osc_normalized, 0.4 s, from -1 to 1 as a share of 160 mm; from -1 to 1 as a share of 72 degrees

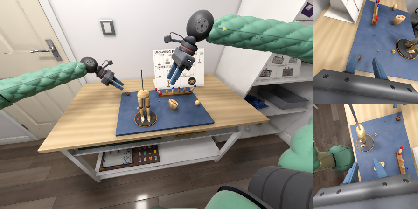R 548 -216 258, 5 40 -91, 99 -13 0, 44. L 812 15 111, -10 -70 -71, -99 14 0, 42. Camera 142 -27 486, 73 -22 -65, -29 -96 0

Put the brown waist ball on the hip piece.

[-0.001, -0.001, 0.000, 0.000, 0.000, 0.000, 0.20, 0.128, -0.103, -0.231, 0.000, 0.000, 0.000, 0.24]
